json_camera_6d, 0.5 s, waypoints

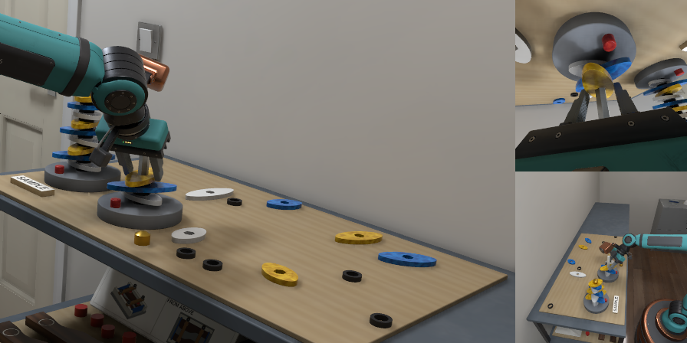R -201 -2 1307, 5 61 79, -97 -16 18, 46. Base. Camera 417, 11 -97 -23
{"arm": {"position": [-0.201, -0.002, 1.307], "rotation": [-0.233, 0.778, -0.583, -0.971, -0.156, 0.180], "gripper": 0.046}, "base": [0.000, 0.000, 0.000]}

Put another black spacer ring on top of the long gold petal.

{"arm": {"position": [-0.203, -0.015, 1.279], "rotation": [-0.233, 0.776, -0.586, -0.971, -0.156, 0.180], "gripper": 0.058}, "base": [0.000, 0.000, 0.000]}
